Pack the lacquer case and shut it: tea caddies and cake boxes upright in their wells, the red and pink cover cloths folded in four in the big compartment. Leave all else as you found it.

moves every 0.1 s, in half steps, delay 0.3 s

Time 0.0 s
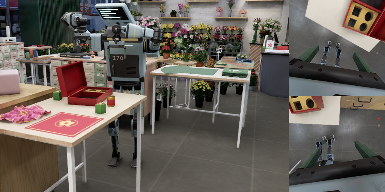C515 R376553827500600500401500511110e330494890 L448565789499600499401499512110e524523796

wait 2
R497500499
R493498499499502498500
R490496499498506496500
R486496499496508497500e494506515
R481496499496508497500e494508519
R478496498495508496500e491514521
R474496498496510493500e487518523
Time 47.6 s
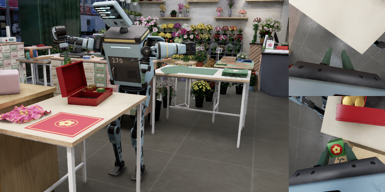C515 R356569790517598501517498401044e321536858 L500599723491599492508509599030e580542750

R594498531503464501500 L545496487507524496500
R590510515503464501500 L527498492504514498500
R582528488502464499500 L513500495502506499500
R572542461504464498500
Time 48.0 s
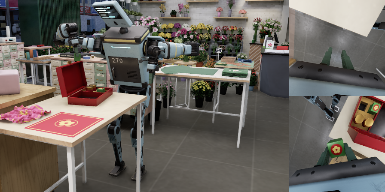C515 R375565801515599505540499408044e322532854 L514598719493600501532501595030e586543756

R565552447504462498500e523496395
R561554440503462496500e532500399
R561554440501464497500e536512399
R561554440501464497500e543522399
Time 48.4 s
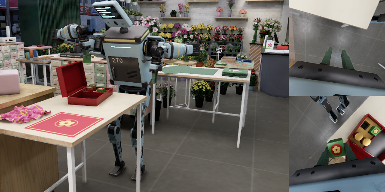C515 R392572797512599511563501423044e326529833 L516598719493600503536500593030e586544756

R558554439501464497500e551526404
R557556437502464499500e553524412
R560558438502464499500
R560554438501464497500
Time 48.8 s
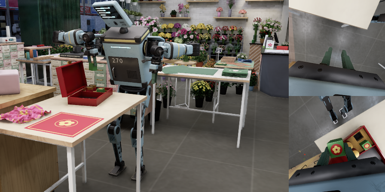C515 R407585782510598516584501446044e335533811 L516597719493600502536500593030e586543756

R555558443501466497500
R548556449502472499500
R533556464500482500500
R516554483499490498500e520526482
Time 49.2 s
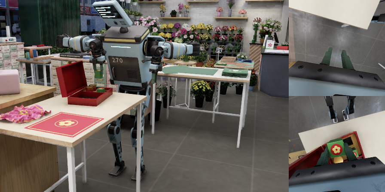C515 R418596770506598520595500468044e349540794 L516598719493600503536500593030e586543756

R503546494e506520494
R499536498
R502520499 L500498500
hold
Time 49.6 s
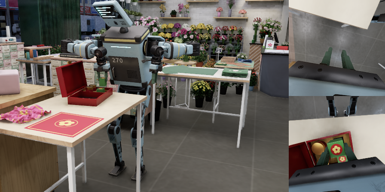C515 R424609764504598521598500480044e354547789 L516598719493600503536500593030e586544756

hold
hold
hold
Re504472498
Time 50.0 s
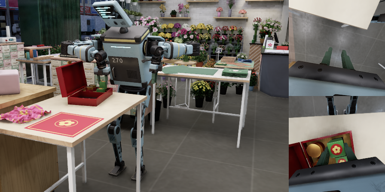C515 R424612764505598520598500480044e355548789 L516597719493600503536500593030e586543756

Re509446495
Re513440495
Re514442497
Re517442498
R498500501e523446497
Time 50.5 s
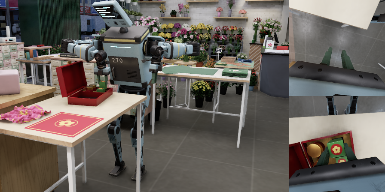C515 R424612764505598520598500480044e356539788 L516598719493600503536500593030e586543756

Re513464500
hold
hold
hold
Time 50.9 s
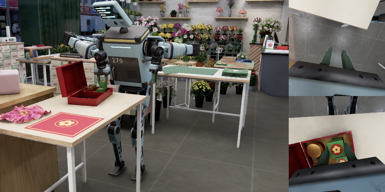C515 R424612764505598520598500480044e360528788 L516597719493600503536500593030e586544756

hold
hold
R504502498
R507504496
R508506498
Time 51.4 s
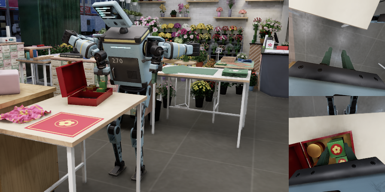C515 R424612764505598520598499480044e360528788 L516597719493600503536500593030e586544756

R504508500
R500510500
R498512501
R500512500
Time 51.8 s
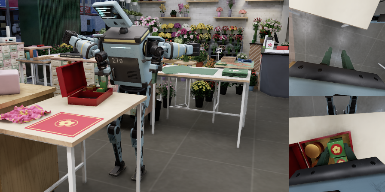C515 R425614764505598520598499480044e361529787 L516597719493600503536500593030e586544756

R500510500
R500510500
R500510500
R500512500
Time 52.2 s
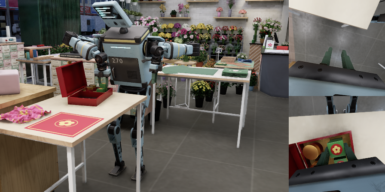C515 R425616764505598520598500480044e361531786 L516597719493600503536500593030e586544756

R500512500e507502496
R500510500
R500510500
R500512500
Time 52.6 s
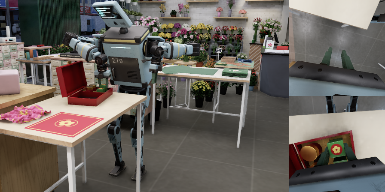C515 R425619764505598520598500480044e361532786 L516597719493600502536500593030e586544756

R500510500
R500510500
R500510500
R500510500
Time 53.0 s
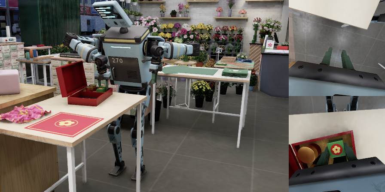C515 R425622764505598520598500480044e362533785 L516597719493600503536500593030e586544756

R500500500
hold
hold
hold
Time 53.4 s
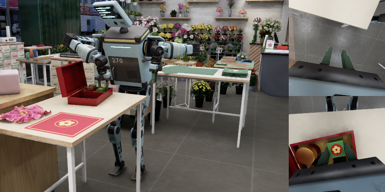C515 R425622764505598520598499480044e362534785 L516597719493600503536500593030e586544756

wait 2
R500500500500498500512 L505516493
R500496500 L513530486
R502482499 L516536483500502500500
R502464499500502500500 L514532483
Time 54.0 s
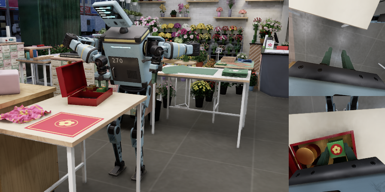C515 R425622764505598520598499480054e362534785 L517599718493600502536500593030e586544756

R502448499501504502500 L507520492
R504444498501506502500e499462510
R510460493499516503500
R517482489497526504500
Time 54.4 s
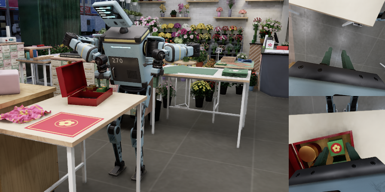C515 R425615763504598520598500479056e361531786 L519605715493600503537500593030e586545757

R522496486497532504500
R524498482496536505500
R524498482496536505500
R524498482496536505500e525486491
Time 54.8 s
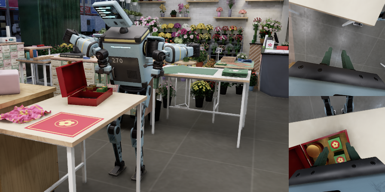C515 R428609762505598519594501465056e364526786 L519605715493600503537500593030e586545757

R524500482497536504500e529482491
R524500482497536504474e525490491
R523498483497536504500e523492492
R523498483496536502500
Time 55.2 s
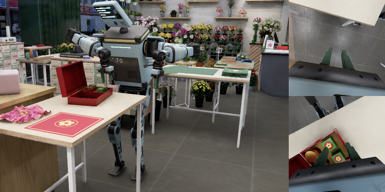C515 R433609758506599515580504441056e369523784 L519605715493600503537500593030e586545757

R524496482496536502500
R524500485496536502500
R525500484496536502500
R524500482496538502500e526488493
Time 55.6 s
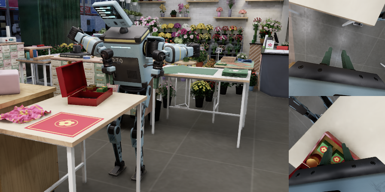C515 R438608754508599511561504421030e374522782 L519605715493600502537500593030e586545757

R524498482496538502500e529486495
R523498483498536501500e528486496
R524498485497536499500
R524498482497536499500
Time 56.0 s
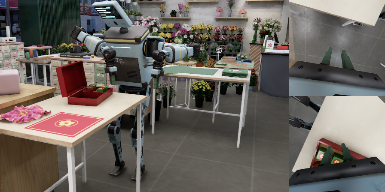C515 R445608749508599506532503405030e380520781 L519605715493600503537500593030e586545757

R523500483497536499500
R524498482497536499500
R524498482499536498500
R525500484499536498500e527490499
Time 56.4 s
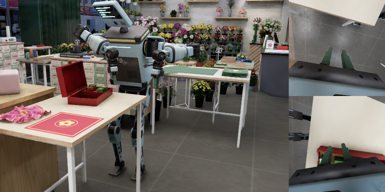C515 R449608746510599503508502400030e386518780 L519605715493600503537500593030e586545757

R523498483497536499500e531488499
R523496483497534499500e527492499
R517498489499526498500e522494499
R510500493499516498500
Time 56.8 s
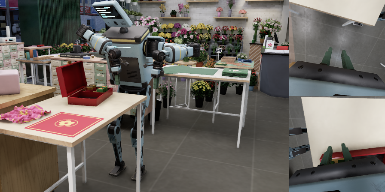C515 R455607742511599498477500403030e392517779 L519605715493600503537500593030e586545757

R504500495499508498500
R502500499500502500500
hold
hold
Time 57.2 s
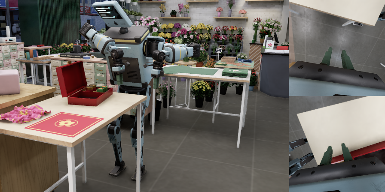C515 R458607740511599496463500407030e395516779 L519605715493600503537500593030e586546757

hold
B499502498
B497505495
L502500499 B496509492
B495511490
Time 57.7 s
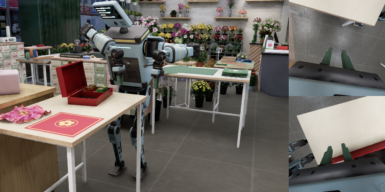C515 R458607740511599496463500407030e395516779 L519605715493600503537500593030e587546756

B494514488
B493516486
B492518484
B491520482
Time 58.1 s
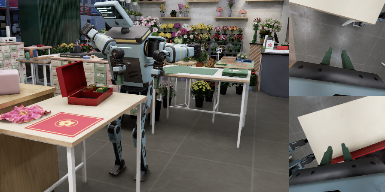C515 R460607740511599496461500408030e399516781 L520605714493600503540500592030e589546753

B489523480
B488526478
B488528475
B487529474
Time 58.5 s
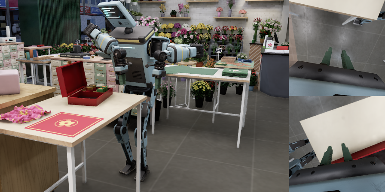C515 R463607741511599495456500410030e405516786 L523605711494600503544500590030e594546747

B486531473
B486533471
B485534469
B484535468
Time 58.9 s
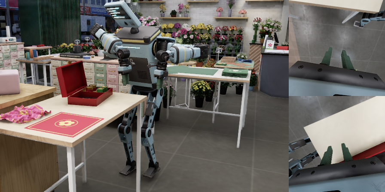C515 R469607742510599494449500414030e415516791 L526605708494600504551500586030e600546737

B484537468
B484538467
B484539466
B483539465
